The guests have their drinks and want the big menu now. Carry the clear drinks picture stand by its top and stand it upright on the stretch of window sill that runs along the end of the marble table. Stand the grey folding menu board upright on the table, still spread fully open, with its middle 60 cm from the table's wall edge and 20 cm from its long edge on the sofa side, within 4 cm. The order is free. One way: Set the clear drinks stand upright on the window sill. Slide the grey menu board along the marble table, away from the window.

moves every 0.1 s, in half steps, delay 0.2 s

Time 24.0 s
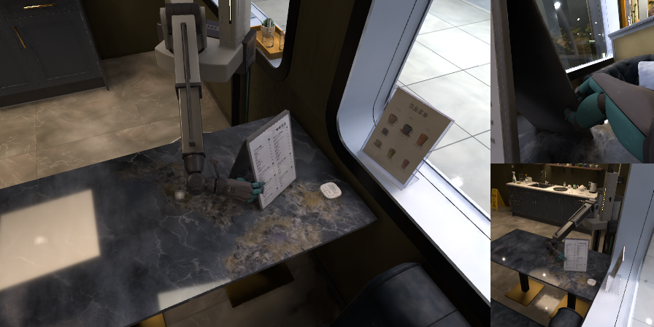C548 R524731429571547552569466436001t516543619i523559622m506559621r491531576l482532568e464708441

Rr500499496l501500496
Rr500499496l501500496
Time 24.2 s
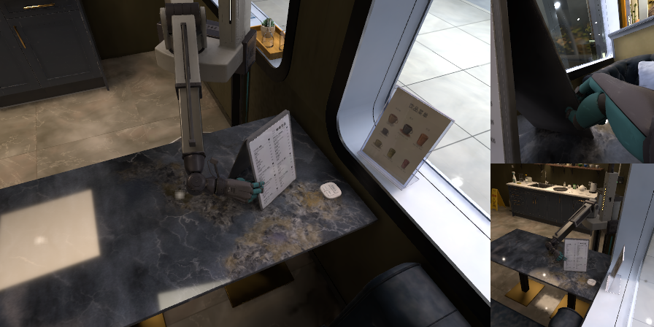C548 R524731429571547552569466436000t516544619i523558622m507558621r491530574l483531565e464708441

Rr500499496l501500496
Rr500499496
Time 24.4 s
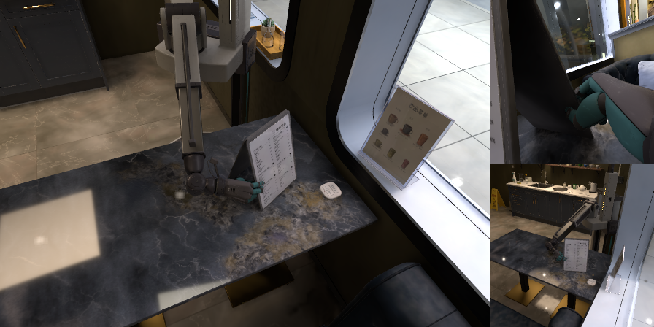C548 R524731429571547552569466436000t516544619i524558622m506558621r492529572l483531563e464708441

R496496500r500499496l500500497
R491492499500504500500r500500496
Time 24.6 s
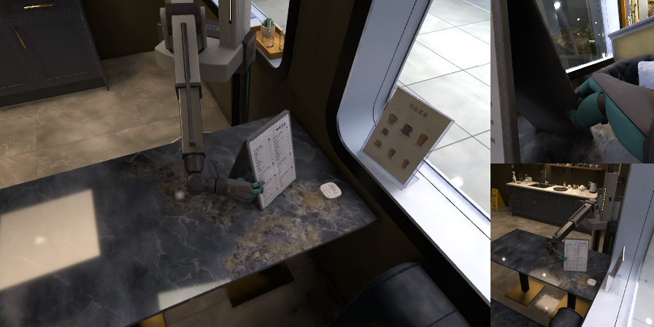C548 R524731429571547552569466436000t516544619i524558622m505557621r492529569l484531560e464708441

R478490498500510500500
R462494501500518500500
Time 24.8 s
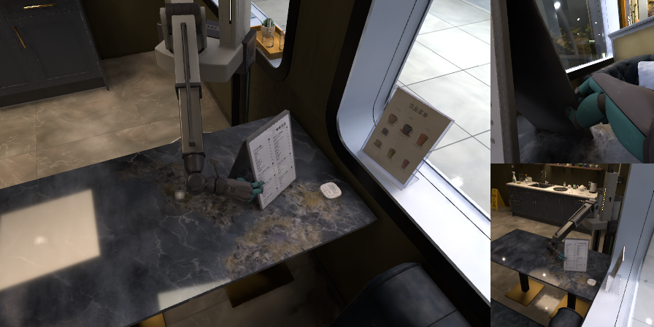C548 R523730429571547552569466436000t516543619i524558622m505557621r492528567l483530558e464708441

R448496501501526498500t504525485r500500497
R436498501501532498500
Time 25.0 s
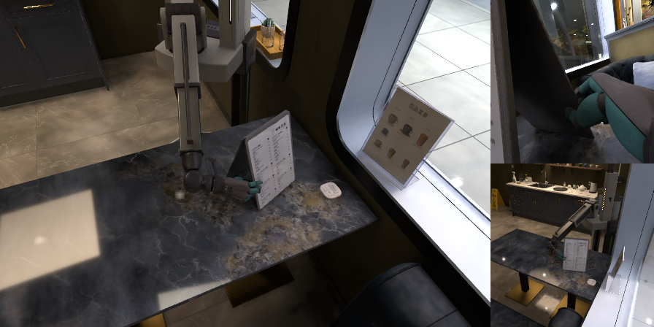C548 R519729429575547547564467431000t516543619i524558622m505557621r492528566l483531557e460707445

R429498501500534500500
R423498500500534500500
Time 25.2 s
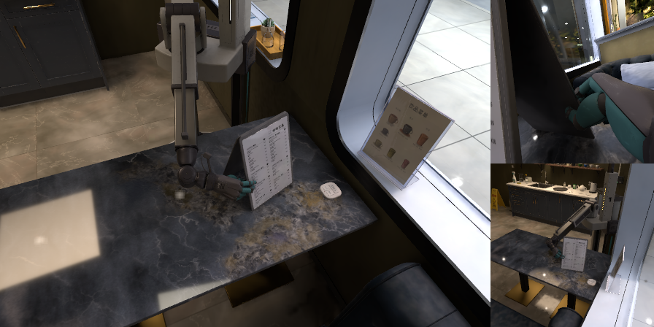C548 R515729429579547540557466425000t516543619i524558622m505557621r492528565l483531557e457707448

R420498493500532500500
R421500480500528500500
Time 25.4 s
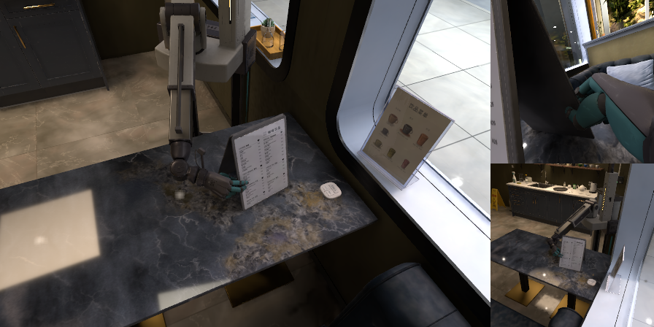C548 R507729429584547529547466418000t516543619i524558622m505557621r492528565l483531557e451706455

R424500463500524500500
R431498451500516500500
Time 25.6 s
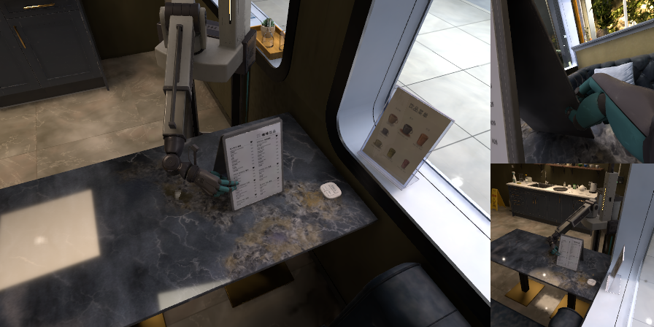C548 R498729427586547519537466413000t516543619i524558622m505557621r492528565l483531557e444706461

R437498441500510500500
R442498434
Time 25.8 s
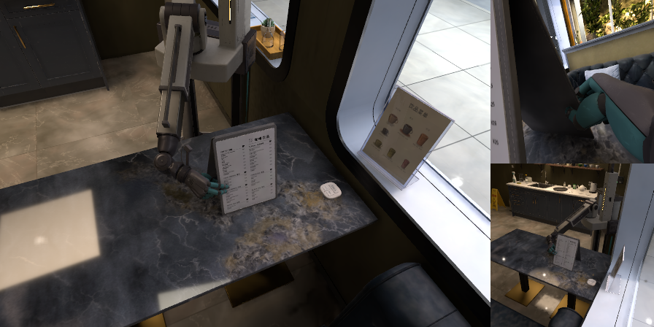C548 R489729421588547511529466410000t516543619i524558622m505557621r492528565l483531557e436706461

R445498432500502500500
R448500431500502500500
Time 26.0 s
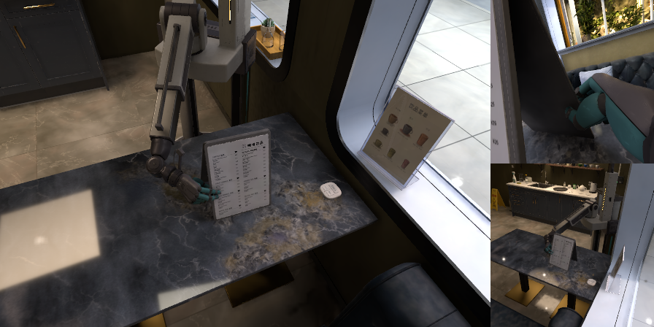C548 R484729416588547509527466410000t516543619i524558622m505557621r492528565l483531557e433706458

R449498429
R452496433500502500500
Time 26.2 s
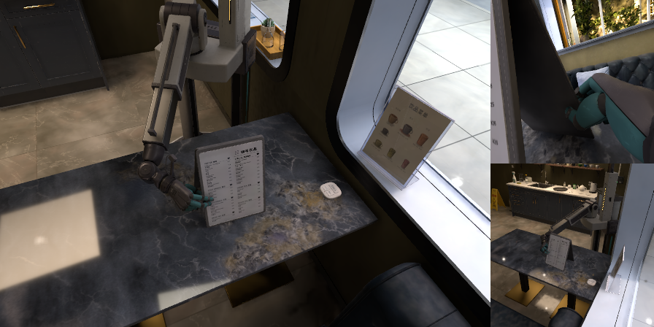C548 R477729406588547509527466410000t516543619i524558622m505557621r492528565l483531557e426707448

R458498442
R468498453
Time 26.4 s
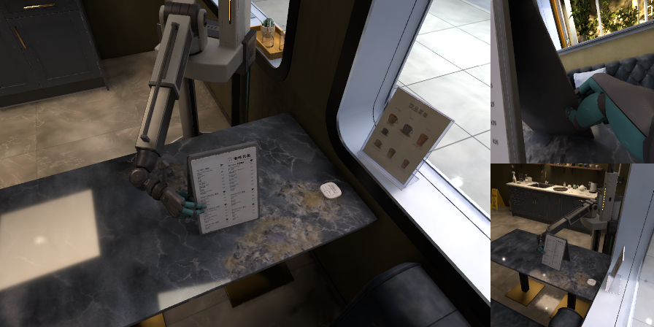C548 R473729400588547509527466410000t516543619i524558622m505558621r492528565l483531557e424707444

R478498468
R489498487
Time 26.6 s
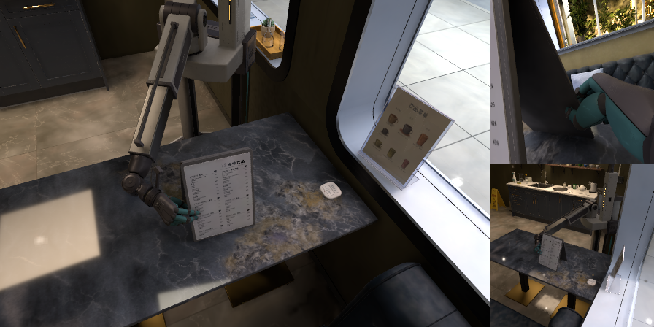C548 R468729393588547508527467410000t516543619i524558622m505558621r492528565l483531557e419707435

R497498498
hold
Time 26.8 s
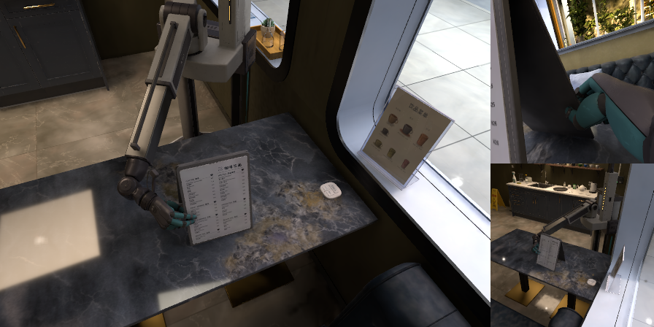C548 R467729391588547508526467410000t516543619i524558622m505558621r492528565l483531557e417708433

hold
R494498491
R489498479
